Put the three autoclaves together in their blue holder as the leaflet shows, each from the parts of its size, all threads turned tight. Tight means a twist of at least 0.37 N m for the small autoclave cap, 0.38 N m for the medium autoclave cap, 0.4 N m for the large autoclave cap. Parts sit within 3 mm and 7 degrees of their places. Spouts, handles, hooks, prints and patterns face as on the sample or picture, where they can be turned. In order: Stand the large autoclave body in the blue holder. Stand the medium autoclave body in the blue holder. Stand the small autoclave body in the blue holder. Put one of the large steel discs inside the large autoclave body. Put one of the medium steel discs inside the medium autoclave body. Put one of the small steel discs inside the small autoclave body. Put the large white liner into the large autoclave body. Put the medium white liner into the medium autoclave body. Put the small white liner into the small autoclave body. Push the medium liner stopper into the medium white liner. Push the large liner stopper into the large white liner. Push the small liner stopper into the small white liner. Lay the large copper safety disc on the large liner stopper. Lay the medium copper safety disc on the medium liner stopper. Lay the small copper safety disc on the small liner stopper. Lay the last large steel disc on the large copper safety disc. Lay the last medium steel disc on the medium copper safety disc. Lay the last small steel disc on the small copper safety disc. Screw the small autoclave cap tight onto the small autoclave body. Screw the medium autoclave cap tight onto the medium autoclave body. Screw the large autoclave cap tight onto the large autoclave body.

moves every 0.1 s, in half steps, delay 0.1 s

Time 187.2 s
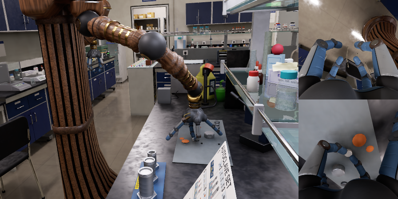C516 R552647560500600500489500599019t500481664i644500659m500519664r356500659e499517494 L378582790500600500592500461059t500540679i539500678m500461678r461500678e323551711

Rt500513489i492500506m500480484r508500506
R498498501t500514489i492500506m500479484r508500506
R498496501i492500506r508500505
R497486500i492500505r508500505
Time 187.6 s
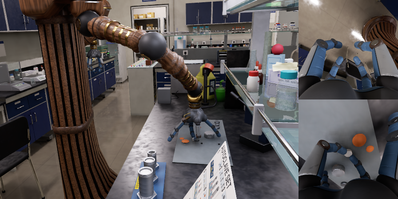C516 R552647560500600500489500599019t500481664i634500667m500519664r366500667e499517494 L378582790500600500592500461059t500540679i539500678m500461678r461500678e323551711

R496474498i492500505r508500505
R489464488i492500505r508500505
R476456475500496500500i492500505r508500504e481458472
R461454457500492500500i491500505r508500504
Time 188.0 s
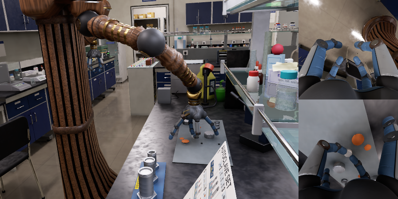C516 R550640557500600500488500599019t500481664i624500673m500519664r376500673e496511490 L378582790500600500592500461059t500540679i539500678m500461678r461500678e323551711

R446458441500490500500r507500504
R436464431501488502500
R433464427501486502500i497500501r504500502
R436464428500486500500e433444453
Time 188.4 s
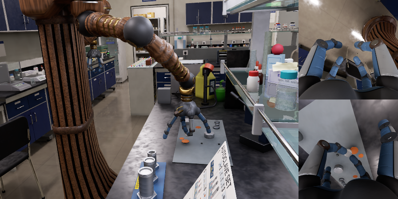C516 R537631542501600500479500598019t500481664i618500676m500519664r383500676e482500478 L378582789500600500592500461059t500540679i539500678m500461678r461500678e323552711

R435466429498486501500e435442459
R435468429500486503500e430446463
R433472427501486502500e425450466
R432474426500486500500e404468462
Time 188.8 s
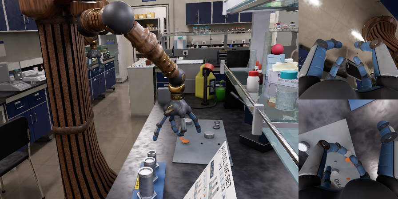C516 R522624526500600500468500595019t500481664i616500677m500519664r385500677e466488469 L378581789500600500592500461059t500540679i539500678m500461678r461500678e323551711

R432478426500488500500e394488464
R431484424498488501500
R433490423498486501500
R435494429501486502500
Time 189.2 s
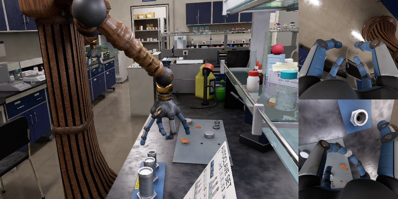C516 R507621509501600500458500591019t500481664i616500677m500519664r385500677e444482463 L377581789500600500592500461059t500540679i539500678m500461678r461500678e323551711

R440498433501488502500
R447502442498490501500
R457508452498492501500
R473512470498494501500
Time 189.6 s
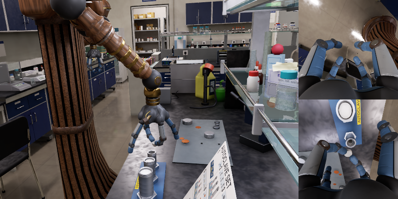C516 R494622495500600500450500587019t500481664i616500677m500519664r385500677e431477461 L377581789500600500592500461059t500540679i539500678m500461678r461500678e323552711

R486516485
R498512497
hold
R500500503500500500500
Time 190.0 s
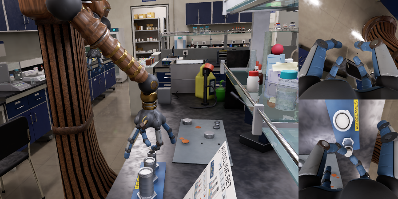C516 R493624493500600500450500586019t500481664i616500677m500519664r385500677e430478461 L378581789500600500592500461059t500540679i539500678m500461678r461500678e323551711

R500500503
hold
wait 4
R502498503
hold
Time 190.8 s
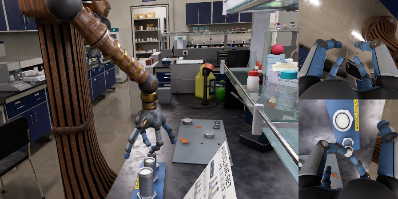C516 R493624494500600500450500586019t500481664i616500677m500519664r385500677e430478461 L378581789500600500592500461059t500540679i539500678m500461678r461500678e323551711

hold
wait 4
R500502503
R500504503
R500506503
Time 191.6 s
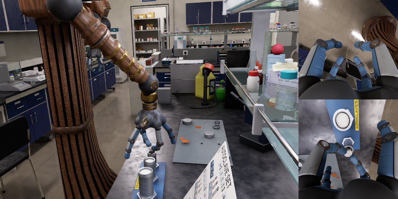C516 R494625494500600500450500586019t500481664i616500677m500519664r385500677e431479461 L378581789500600500592500461059t500540679i539500678m500461678r461500678e323552711

R498510501
R500512500
R501514502
R500514503
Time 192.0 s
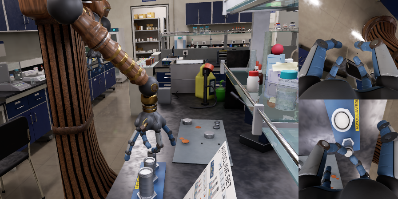C516 R493628494500600500450500586019t500481664i616500677m500519664r385500677e431482461 L378581789500600500592500461059t500540679i539500678m500461678r461500678e323551711

R500510503
R501504502i499500500m499480485
hold
hold
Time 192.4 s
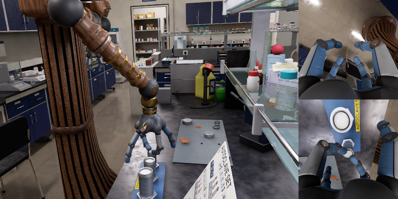C516 R493629494500600500450500586019t500481664i615500677m500519664r385500677e431483461 L378581789500600500592500461059t500540679i539500678m500461678r461500678e323551711

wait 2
Rt500508495m500489493
R500500503500498500500t500499500m500499500
Rm500501500
R501498502500498500500t500498500m500502500
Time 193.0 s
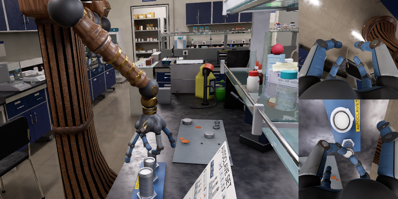C516 R493629494500600500449500586019t500480664i615500677m500519664r385500677e431483461 L378581789500600500592500461059t500540679i539500678m500461678r461500678e323551711

R501494502500500500500t500497500m500503500
R500492503499502498500t500495500i509500496m500505500r491500496
R494492509491502494500i516500491m500505499r481500489
R490494517482502489500t500497499i517500490r480500488
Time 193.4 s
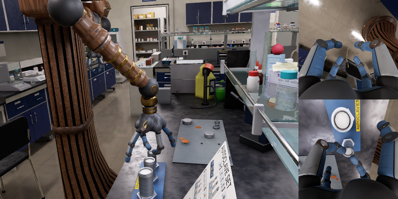C516 R493628494501600499449501586027t500476664i620500675m500523664r380500675e430483461 L378581789500600500592500461059t500540679i539500678m500461678r461500678e323552711

R488500521478500487500t500499499i516500490r481500487
R490506520476500488500i511500493r487500491
R493510518476500488500i509500493r492500494
R496514511478500487500i508500494r496500497
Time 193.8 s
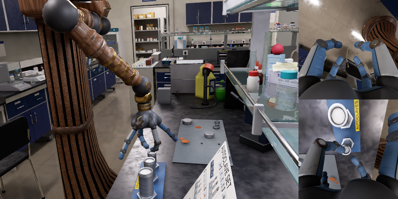C516 R491629497510598482450520584031t500474663i639500663m500526663r356500660e426492460 L377582789500600500592500461059t500540679i539500678m500461678r461500678e323551711

R499518506
R500522503495500496500r498500498
R501524502
R500526500500500500500
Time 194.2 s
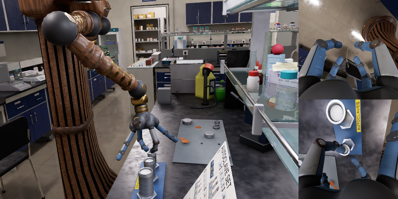C516 R491633498515595474452530582031t500475662i646500658m500526663r356500659e424500460 L377581789500600500592500461059t500540679i539500678m500461678r461500678e323551711

R500530503r497500497
R498536504t500498505
R497534502t500497508
Rt500496511
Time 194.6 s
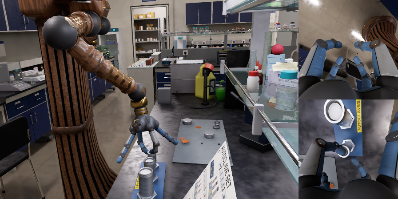C516 R492635498517595473452532582028t500478655i646500658m500526663r356500660e424502460 L377582790500600500592500461059t500540679i539500678m500461678r461500678e323551711

R498530501t500494513
Rt500492514
Rt500490516
Rt500488518
Rt500487519
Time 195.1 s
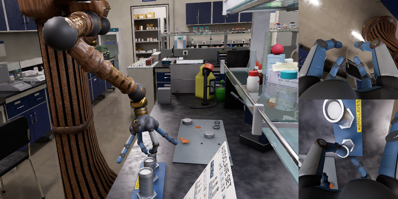C516 R491635498516595473452532582025t500480654i646500658m500526663r356500660e424502460 L377582790500600500592500461059t500540679i539500678m500461678r461500678e323552711

R499520498t500485520
R499502498t500483520
R501488494506500505500t500483518
R504478492512500509500t500484514
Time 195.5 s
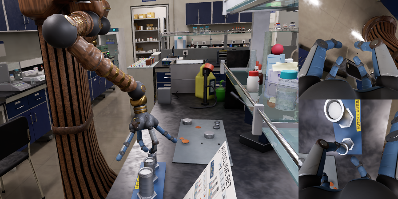C516 R491631499514596475451529582036t500470671i646500658m500526663r356500660e425498460 L377582790500600500592500461059t500540679i539500678m500461678r461500678e323552711

R506470488518500511500t500489508
R510466483525500514500t500495501
R510470480528500517500t500499498
R513478480528500517500t500508492
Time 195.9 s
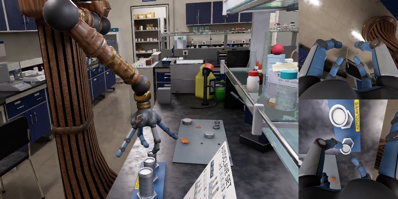C516 R492625496505599490450512586043t500463674i646500658m500526663r356500660e429482461 L377581789500600500592500461059t500540679i539500678m500461678r461500678e323552711

R516486485524500512500t500511490
hold
Rt500504496
hold
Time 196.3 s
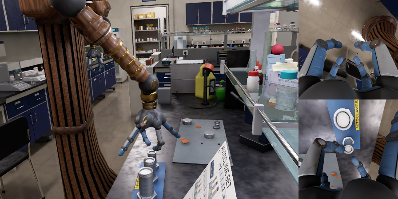C516 R494624494500600500449500586032t500474664i646500658m500526663r356500660e433476462 L378581789500600500592500461059t500540679i539500678m500461678r461500678e323551711

hold
hold
hold
R504490505t500497500m500503500
R511482514500496500500t500492500m500507500
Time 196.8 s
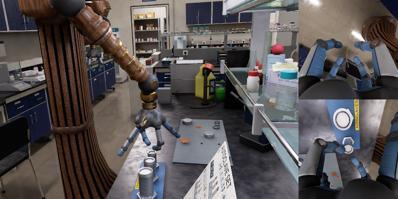C516 R494624494500600500449500586032t500474663i646500658m500526663r356500660e433475462 L378581789500600500592500461059t500540679i539500678m500461678r461500678e323551711

R525484536500492500500m500507500
R540490557500492500500
R552496573498492501500e551534502
R558500581498490501500e551554502
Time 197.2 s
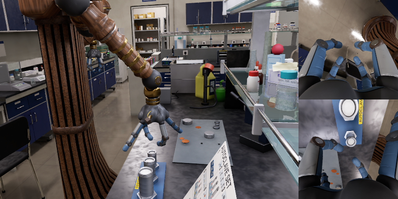C516 R500621503500600500445500583046t500467663i646500658m500533663r356500660e442478462 L377581789500600500592500461059t500540679i539500678m500461678r461500678e323551711

R561506582500490500500e563552508
R559510583500490500500e579540516
R559516583500490500500
R558522581500492500500
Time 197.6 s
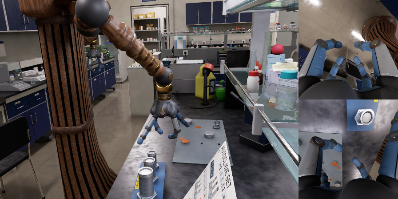C516 R515623524500600500438500578047t500467663i646500658m500533663r356500660e459488466 L378581789500600500592500461059t500540679i539500678m500461678r461500678e323551711

R557528580502492499500
R556532578502490499500
R552538576499490498500
R551540575499490498500
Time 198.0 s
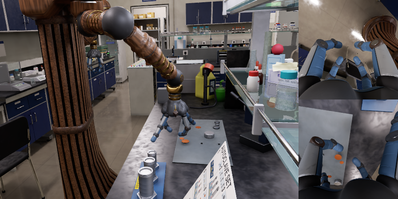C516 R526629539499600500433499574047t500467663i646500658m500533663r356500660e477499474 L378581789500600500592500461059t500540679i539500678m500461678r461500678e323551711

R550540570500490497500e571542549
R545538564502492499500e559540546
R533536548500494500500e543538538
R521536532499494498500e529534528
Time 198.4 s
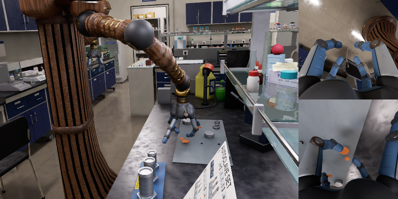C516 R537638554499600500428499570047t500467663i646500658m500533663r356500660e491509485 L378581790500600500592500461059t500540679i539500678m500461678r461500678e323551711

R509528516e514522515
R501518504
R498508501
R498502501502500499500
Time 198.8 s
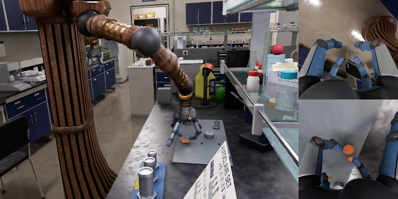C516 R539644557499600499427500568047t500467663i646500658m500533663r356500660e493513487 L378582790500600500592500461059t500540679i539500678m500461678r461500678e323551711

hold
hold
hold
R499498498
R496498498
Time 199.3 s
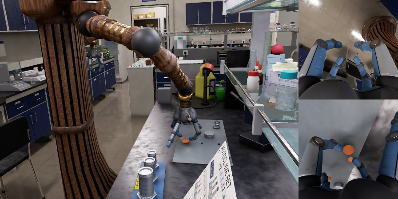C516 R539644557500600500427500568047t500467663i646500658m500533663r356500660e493513487 L378582790500600500592500461059t500540679i539500678m500461678r461500678e323551711

R496498498
hold
hold
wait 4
R497510500
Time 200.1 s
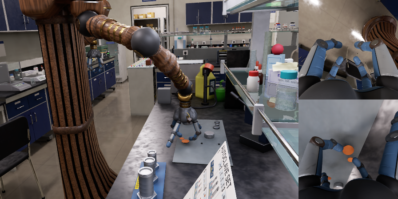C516 R539644557500600500427500568047t500467663i646500658m500533663r356500660e492513487 L378582790500600500592500461059t500540679i539500678m500461678r461500678e323551711

R497520500
R499520498
R499516498
R497508500
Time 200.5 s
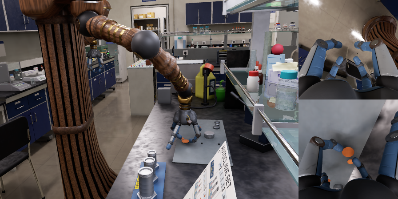C516 R539648556500600500427500568047t500467663i646500658m500533663r356500660e492516488 L378582790500600500592500461059t500540679i539500678m500461678r461500678e323551711

hold
hold
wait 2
Rt500504500m500495500r498500498
hold
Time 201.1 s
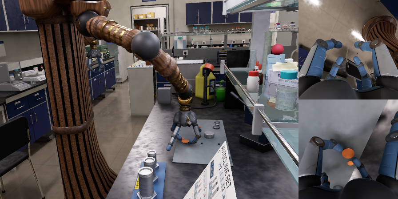C516 R539649556500600500427500568047t500467663i646500658m500533663r356500660e492516488 L378582790500600500592500461059t500540679i539500678m500461678r461500678e323551711

Rm500495500
Rt500505500m500495500r497500497
Rt500506500m500495500
Rt500506500m500495500
